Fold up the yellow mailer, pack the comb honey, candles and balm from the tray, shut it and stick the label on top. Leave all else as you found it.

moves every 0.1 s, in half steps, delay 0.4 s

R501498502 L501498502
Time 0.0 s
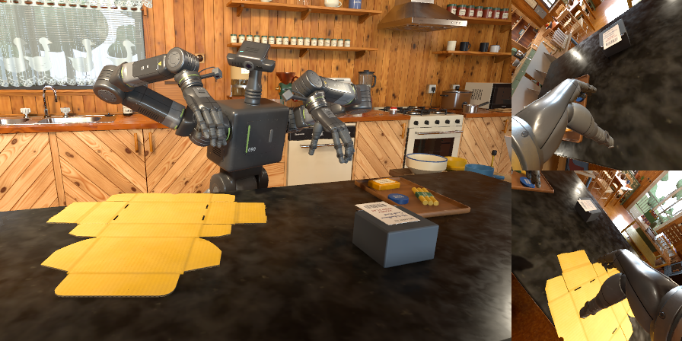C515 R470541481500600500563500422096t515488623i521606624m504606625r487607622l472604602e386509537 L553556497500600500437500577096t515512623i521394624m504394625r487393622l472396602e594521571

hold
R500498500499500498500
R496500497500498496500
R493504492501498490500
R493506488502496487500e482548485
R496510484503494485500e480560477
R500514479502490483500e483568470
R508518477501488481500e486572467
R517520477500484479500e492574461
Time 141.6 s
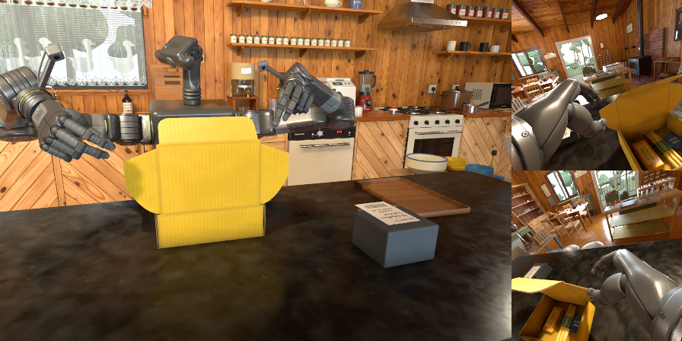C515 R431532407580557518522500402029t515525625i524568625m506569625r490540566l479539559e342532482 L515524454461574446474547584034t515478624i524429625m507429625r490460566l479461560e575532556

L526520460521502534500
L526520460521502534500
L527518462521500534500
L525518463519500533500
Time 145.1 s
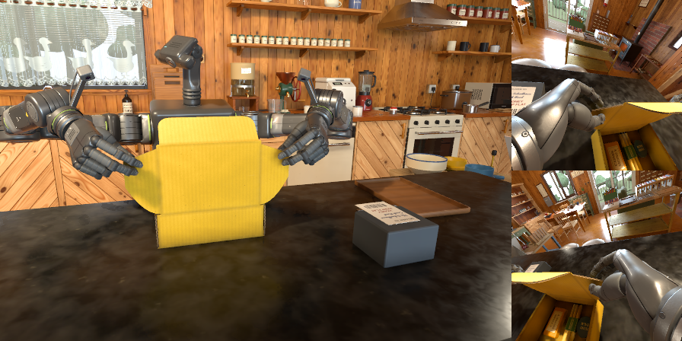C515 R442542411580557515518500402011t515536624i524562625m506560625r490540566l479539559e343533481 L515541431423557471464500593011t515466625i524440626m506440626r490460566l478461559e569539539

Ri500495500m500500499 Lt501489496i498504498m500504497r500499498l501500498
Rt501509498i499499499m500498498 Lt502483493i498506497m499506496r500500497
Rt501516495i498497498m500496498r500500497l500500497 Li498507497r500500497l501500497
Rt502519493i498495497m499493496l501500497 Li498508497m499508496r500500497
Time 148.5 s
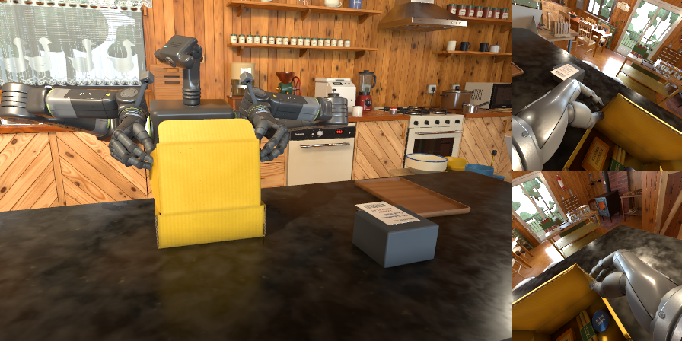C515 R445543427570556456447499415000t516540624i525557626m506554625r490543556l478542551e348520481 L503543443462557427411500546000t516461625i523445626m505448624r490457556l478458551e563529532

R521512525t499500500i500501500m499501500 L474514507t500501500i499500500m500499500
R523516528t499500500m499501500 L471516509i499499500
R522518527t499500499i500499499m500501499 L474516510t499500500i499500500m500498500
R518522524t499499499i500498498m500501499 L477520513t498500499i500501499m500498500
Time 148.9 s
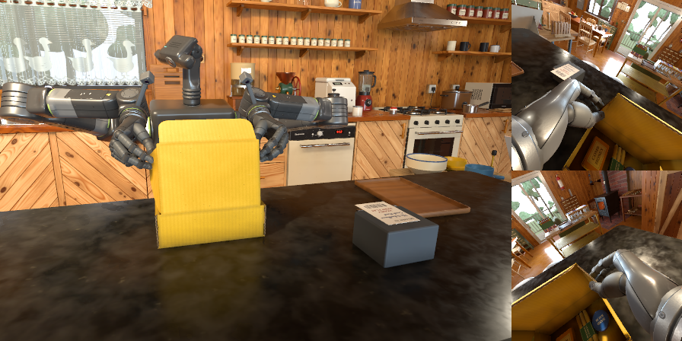C515 R446544427570557456447499415001t517540624i525557626m506554625r490543556l478542551e348520481 L503543443463557427411501546000t516461625i524445626m506447625r490457556l478458551e563529532

R515524526t498499499i499496498m500502499 L480524518t498501499i500501498m500497499
R508528527e501504497 L484530520500506500500t497501499m499497500e503506501
R507530528498494501500t497500499i498491498m500501500e499508498 L485532522499508498500i499505498m500499500
R502534529496492500500i498489498m500500501e493516499 L488534523496508497500i499507498
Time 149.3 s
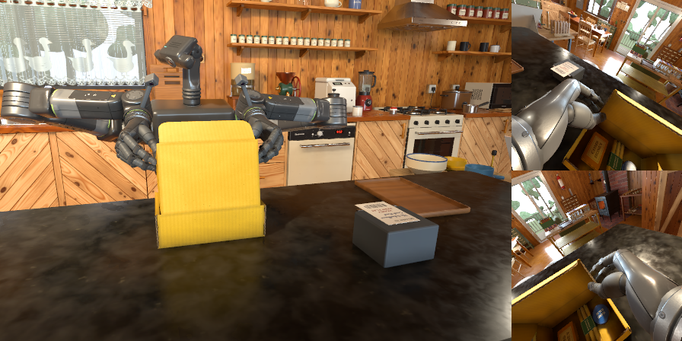C515 R447545431570557457447500415010t518537625i526565627m505558626r490543556l478542551e350519481 L500545445462557427411501546009t518465626i523439627m506445625r490457556l478458551e562529531

R502536529495492498500t498505499i498490498m501499500r500497510l501498508e490518499 L488536523496508497500t498499499i499508498
R501540527496492500500t499508498m501498499r500498509l501498507 L489540522496508497500t498498499i499509498
R502542524496492500500r500499505l500499504 L488542520496508497500t499494498i500507498r500503510l501503508
R504542519496490500500t499508498m500498499l500500499e491538491 L491542517495508498500t499490498i500508498m500502499r500503508l501503507
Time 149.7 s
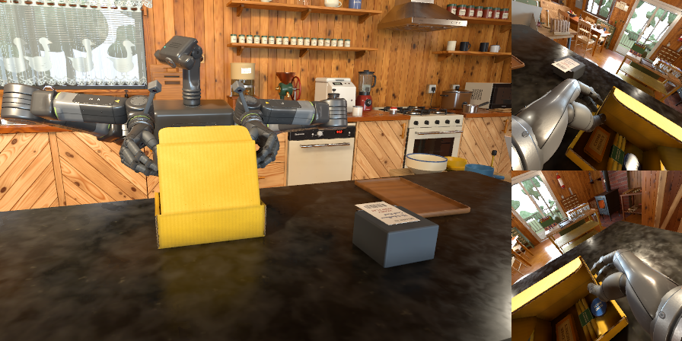C515 R448550435570556457448499415015t517535624i525569627m505559625r490543556l478542551e350520480 L497550449462556427412501547015t517468625i524435627m505442625r490457556l478458551e563531531

R503542514496490500500t499508497i499489497r500500498e490548494 L493542513r500501505l501501504
R504540511t499509497m500497499r500501498l500501498e493550492 L493540508497508499500t500491498m500502499r500499499
R505534509497492499500t499510497i498488497m500496498r500501498l500501498e495540496 L493536504t500490497i498510497m500503499r500499498l500499498
R506530506t500511496i498488497r500501498e494536497 L493532504499508498500t500489497i498511497r500499498
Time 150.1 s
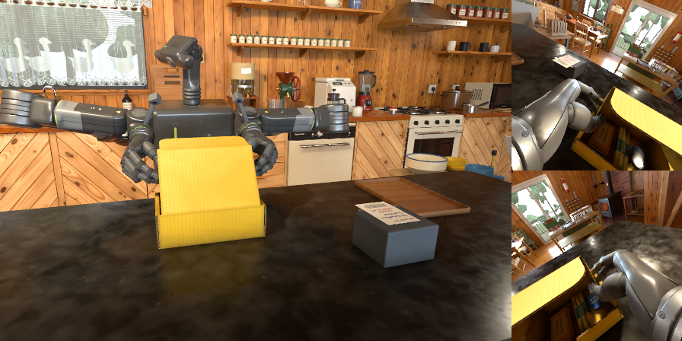C515 R446556439572554456450496414013t517536624i524569627m506559625r490541564l479539558e348524480 L497556453460554426413504549015t516468624i524435627m506443625r490458558l478459553e564534533

R506526506t500513496i498487497m499495498l501500498e495532498 L494528501t500488496m500504498r500500497l500500498e503528501
R506518503m499494498r499500498 Lt501487496i499512497r500500497l500499498e503522501
Rt500515495i498486497 Lt501486495m500505498l500499498
R506510503504494503500i499486496m500493497 L495510498t500485495i498513496m500506498r500499498l500499498
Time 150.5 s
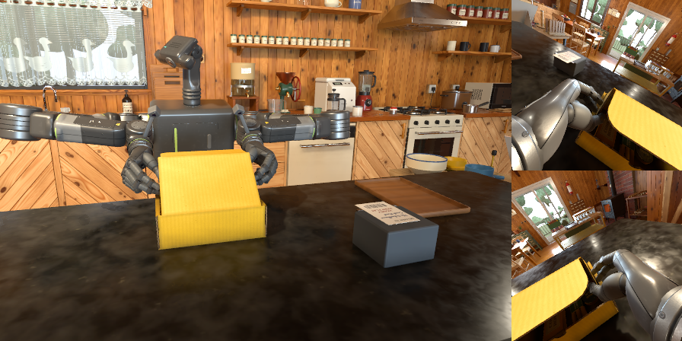C515 R446563440573552456452494413013t516536624i524568627m507559625r490541561l478540555e346532479 L497562454459552425414507551012t516466624i524434627m506443624r490459562l479460556e566539534

Rt501516494i499485496 Lt500484494r500499498l500499498
Rt501517494m499492497r500501499
Rt500519493i498484496l500501499 Lt500482494i498514496m499507497r500499498
R506508503t500515494i498486496m499494497 L496508500505506502500t500486495i499512497m499505498r500499499
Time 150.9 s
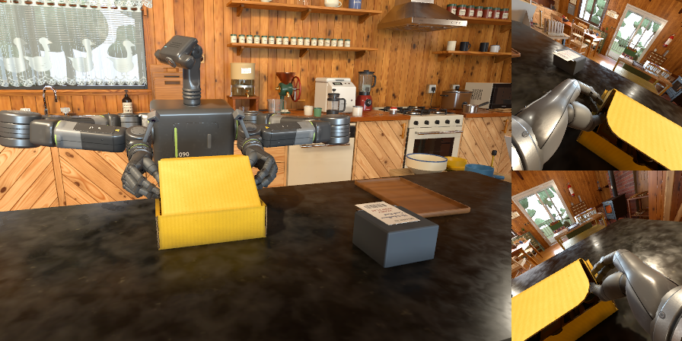C515 R446565441574551456452492412012t516537624i524568627m506559624r490541559l479540554e345536479 L497565455459551424415508551012t517465624i524434627m506443624r490459559l478459554e566542534

R503504505506490503500t499502499i499495498m499503500r500500502l500500502 L497504504507508501500t499498498i499503498m499496500r500502502l501502502
R492502511510484506500t498486501i499504499m500513501r500498506l501497504 L502500512512514500500t498512500i500494499m500485501r500502507l501503504
R479496516517478509500t498481501i500507499m500516501r500499505l500499503 L511496524516522500500t498517501i500491499m500483502r500501505l500501504
R462492514516472512500t498481500i500506499m500516501r500501503l500500502 L528490533520528498500t498517501i500491500m500482502r500500503l500501503
R450482505511466512500t499491500m499510501r500500502l500500502 L543480531516534496500t499509500i500495500m500492500r500500502
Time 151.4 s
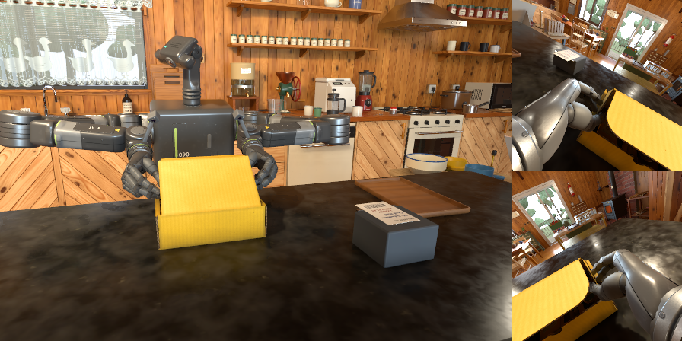C515 R446565441574552457453493412012t517537624i524569626m507560624r490542559l478541553e345536479 L497565455458552425415507552012t517465624i524434626m506442624r490458557l478459552e567542534

R442476496507464512500m500502500l501499503 L551474526513536495500t500503500m500498500l500500502
R440472490506462510500m500499500 L557476521510538494500m500501500r500500502l501500502
R451476491504470507500t500501500m500498500r500499501 L548478516507530496500r500500502
R474486494502482503500 L526486510503518496500m500501500l501500502
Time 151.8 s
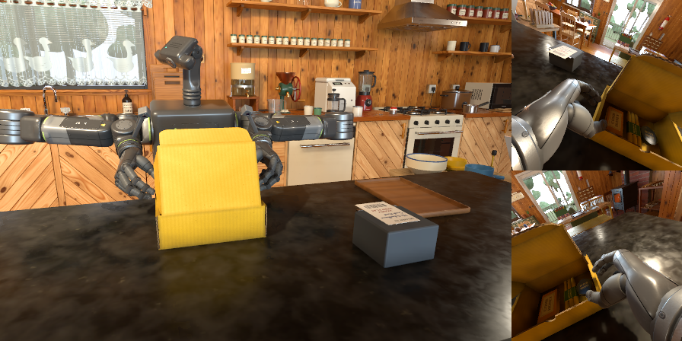C515 R441565443576559472466498406043t515518624i524575625m507576625r490541564l478540557e337535485 L500564459449559437423502564042t515481624i524425625m506424625r490459563l478461556e571540542

Rr500500501 Lr500500501l500500501
L500500500
hold
hold
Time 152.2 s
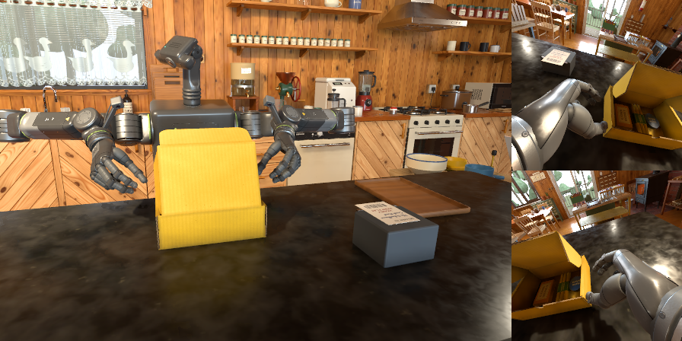C515 R431560442576564490487500401044t515518624i524576625m506576625r490540566l479539559e324537499 L509560464439564453438500579044t515483624i524424625m506424625r490459565l479461559e578539561

hold
R499496489491492508500t500502500m500499500 L504466495506506490500t500505500i500495500m500494500e494472490
R497494474480482518500t501508499i500497500m500496499r500500498l500501499 L508432486512514480500e488446479
R496492463474476524500t500502500i500499500m500499500r500500499l500501500 L510406481516518471500i500496500
R495494462474474524500t500498500i500499500r500500501 L508408482517520470500
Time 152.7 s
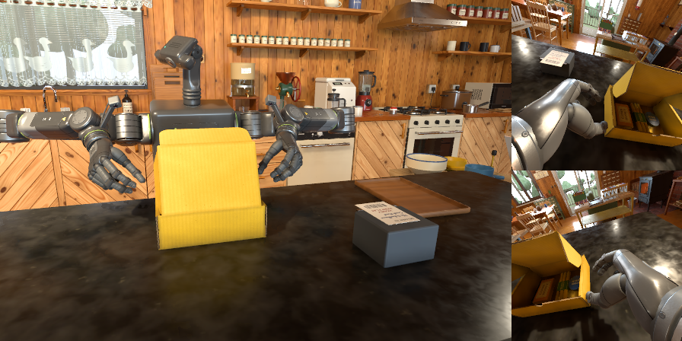C515 R431560442576564492489500401043t515518624i524576625m506576625r490540566l479539559e324537500 L509560463439564454440500580044t515483624i524424625m506424625r490459566l479461559e578539562

R496496463476474523500r500500501l500500501 L509410483517520470500
R497494463475474521500t500498500 L509408483516520471500
R498492464473474522500 L508410482516520471500
R497492465473476522500e512484489 L500414479516520471500e453434449
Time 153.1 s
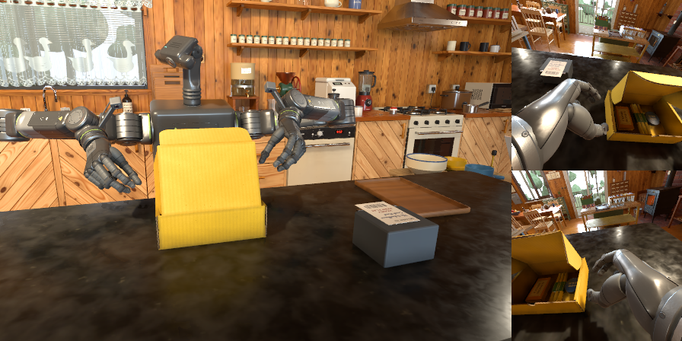C515 R430560438571570492499490401037t515523624i524574625m506573625r490540565l479539559e325536499 L511550461444573462445502584053t515487624i524419625m506419625r490459566l479461559e576531559

R497494465474476524500 L475426473516516471500
R497494465476476523500 L448442465513512470500
R497494465476474523500 L420464455509510472500
R497496465474474524500 L404478451507508475500
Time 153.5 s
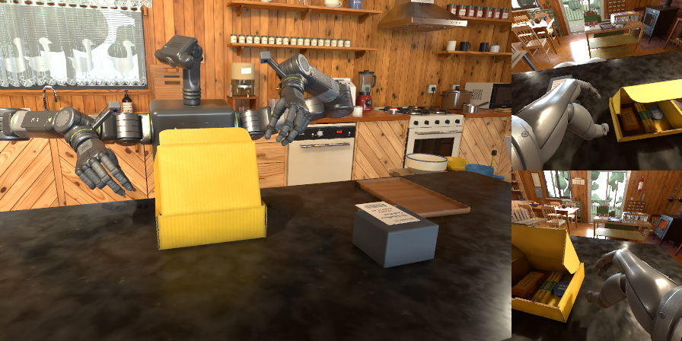C515 R429559430561579491518475405041t515519624i524575625m506574625r490540566l478539560e326535497 L513534458456587478457501590054t515487624i524419625m506418625r490459566l479461559e570520550

R497494465474474524500 L396486450507506475500e394450426
R498494467473476522500 L397484452507504475500
R498492467473474522500 L397484452507504475500
R500494468474474524500 L396486450505506476500
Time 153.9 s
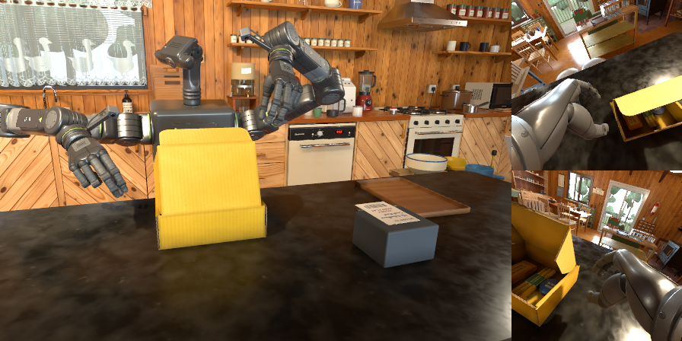C515 R428559423550585487538465415041t515519624i524575625m506574625r490540566l478539560e329532494 L505523452472595490466500594054t515487624i524419625m506418625r490459566l479461559e557507537

R507500468477472520500 L397496452504506479500
R518504471481470515500 L402506456505504481500e367498455
R532512475489464509500 L418524468e396506466
R543516478496460505500 L438534480
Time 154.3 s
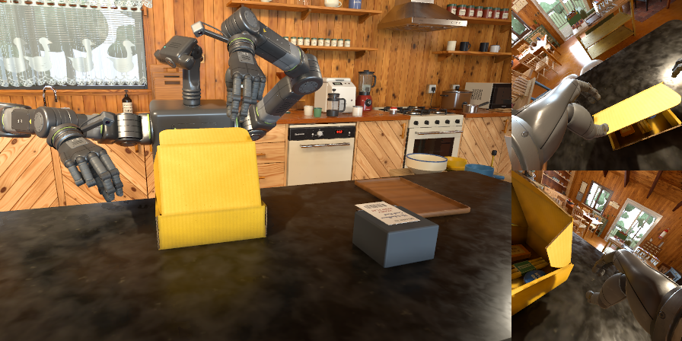C515 R427558415540589480557458429041t515519624i524575625m506574625r490540566l478539560e332532491 L485520442487599496470500595054t515487624i524419625m506418625r490459566l479461559e535499523

R551522481498458501500 L468528493
R554520481497458499500 L488512500
R554520481497458499500
R552522482500456500500e584526453 L500498504
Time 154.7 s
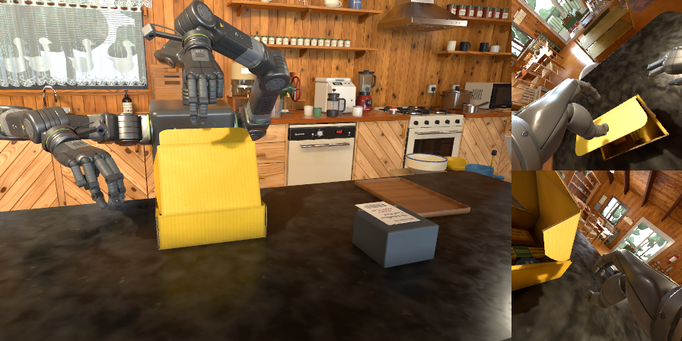C515 R429560409535591476574458448041t515519624i524575625m506574625r490540566l478539560e338533485 L467521433500600501473499596054t515487624i524419625m506418625r490459566l479461559e511498514

R554524486500458500500
R560526492498458501500
R576538508498462501500
R589546523500464500500
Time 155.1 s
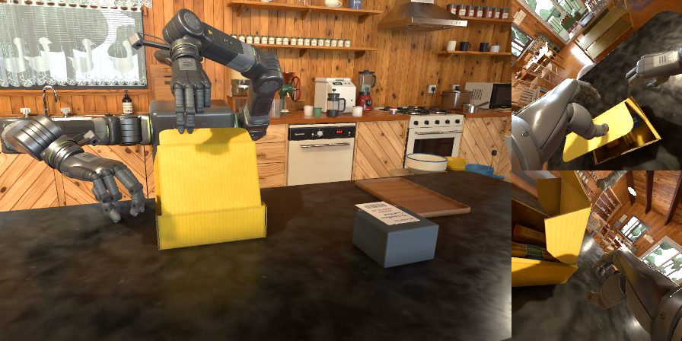C515 R439564405540591486586458471041t515519624i524575625m506574625r490540566l478539560e350540476 L463525432500600500473500596054t515487624i524419625m506418625r490459566l479461559e508499513

R578544537500472500500
R555534540499482498500
R525518527498492501500
R509506516
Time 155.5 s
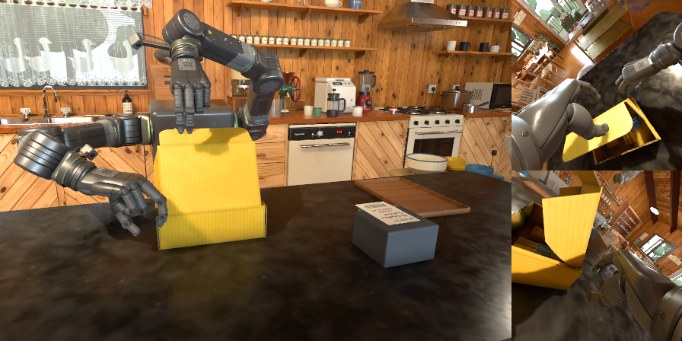C515 R451570404542591498591458496041t515519624i524575625m506574625r490540566l478539560e368544467 L462525432500600500473500596054t515487624i524419625m506418625r490459566l479461559e508499513

hold
R502496503500500500500
hold
hold
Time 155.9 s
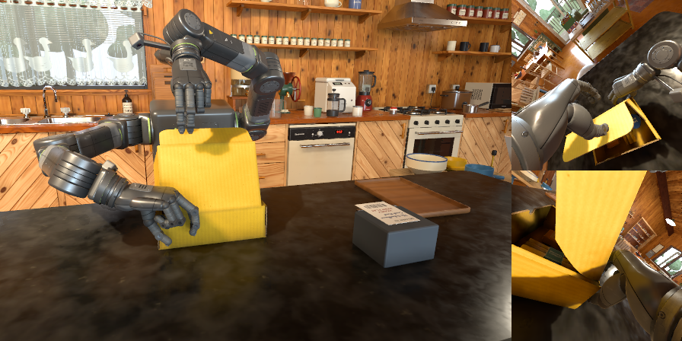C515 R462578410542591504590458508041t515519624i524575625m506574625r490540566l478539560e376549466 L463525432500600500473500596054t515487624i524419625m506418625r490459566l479461559e508499513

hold
R500496504 L503496505
hold
hold
